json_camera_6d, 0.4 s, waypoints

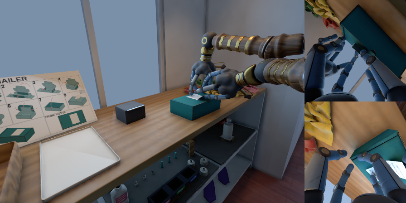R 296 -79 872, -1 85 53, -74 35 -58, 115, tips 0 -48 179, 25 -1 181, 1 87 175, -19 0 179. L 287 -62 725, -38 14 91, 23 97 -6, 44, tips 0 36 191, 65 0 179, 0 -27 179, -64 0 179. Base. Camera 305, -6 -95 -30
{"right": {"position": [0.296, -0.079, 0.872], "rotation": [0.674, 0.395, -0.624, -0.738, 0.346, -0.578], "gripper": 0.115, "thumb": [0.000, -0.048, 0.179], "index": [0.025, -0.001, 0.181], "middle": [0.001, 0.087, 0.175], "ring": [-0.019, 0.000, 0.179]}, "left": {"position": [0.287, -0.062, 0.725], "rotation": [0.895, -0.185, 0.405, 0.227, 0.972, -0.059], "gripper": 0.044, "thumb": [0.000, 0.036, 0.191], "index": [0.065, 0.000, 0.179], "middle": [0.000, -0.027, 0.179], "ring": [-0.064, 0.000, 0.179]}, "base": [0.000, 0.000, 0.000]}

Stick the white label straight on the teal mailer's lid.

{"right": {"position": [0.298, -0.072, 0.878], "rotation": [0.670, 0.400, -0.626, -0.742, 0.386, -0.548], "gripper": 0.113, "thumb": [0.000, -0.047, 0.179], "index": [0.028, -0.002, 0.183], "middle": [-0.002, 0.085, 0.176], "ring": [-0.019, 0.000, 0.179]}, "left": {"position": [0.290, -0.063, 0.721], "rotation": [0.896, -0.183, 0.405, 0.227, 0.972, -0.063], "gripper": 0.026, "thumb": [0.000, 0.020, 0.186], "index": [0.065, 0.000, 0.179], "middle": [0.000, -0.027, 0.180], "ring": [-0.064, 0.000, 0.179]}, "base": [0.000, 0.000, 0.000]}
